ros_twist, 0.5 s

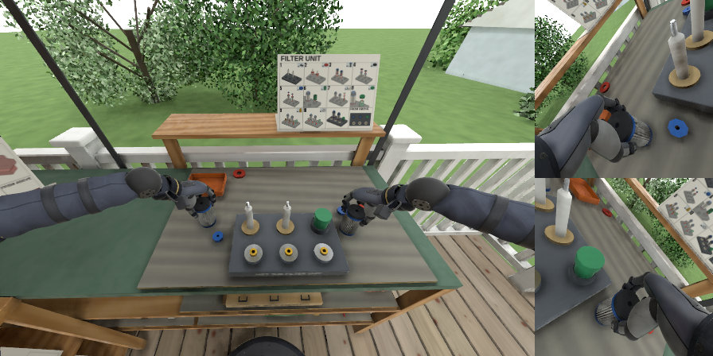R 497 -261 931, 0 0 -100, 87 50 0, 47, tips 15 16 124, 24 78 125, 6 78 126, -10 43 56, -22 41 51. L 502 241 930, 0 0 -100, -87 50 0, 47, tips 15 -16 124, 25 -78 125, 6 -78 125, -10 -43 56, -22 -42 51. Base. Head 3 42. Camera 134 4 1409, 74 4 -67, 5 -100 0

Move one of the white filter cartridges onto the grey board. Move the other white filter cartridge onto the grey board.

right_twist: {linear: {x: 0.000, y: 0.000, z: 0.012}, angular: {x: 0.00, y: 0.00, z: 0.00}}
right_gripper: {position: 0.060}
right_thumb: {thumb_x: -0.004, thumb_y: -0.062, thumb_z: 0.009}
right_index: {index_x: 0.003, index_y: 0.039, index_z: 0.003}
right_middle: {middle_x: 0.000, middle_y: 0.041, middle_z: 0.006}
right_ring: {ring_x: 0.000, ring_y: -0.002, ring_z: 0.004}
right_little: {little_x: 0.000, little_y: -0.001, little_z: 0.002}
left_twist: {linear: {x: 0.000, y: 0.000, z: 0.009}, angular: {x: 0.00, y: 0.00, z: 0.00}}
left_gripper: {position: 0.060}
left_thumb: {thumb_x: -0.004, thumb_y: 0.064, thumb_z: 0.009}
left_index: {index_x: 0.003, index_y: -0.042, index_z: 0.003}
left_middle: {middle_x: 0.000, middle_y: -0.042, middle_z: 0.006}
left_ring: {ring_x: 0.000, ring_y: 0.002, ring_z: 0.004}
left_little: {little_x: 0.000, little_y: 0.000, little_z: 0.000}
cmd_vel: {linear: {x: 0.000, y: 0.000}, angular: {z: 0.000}}
head: {pan: 0.00, tilt: 0.00}
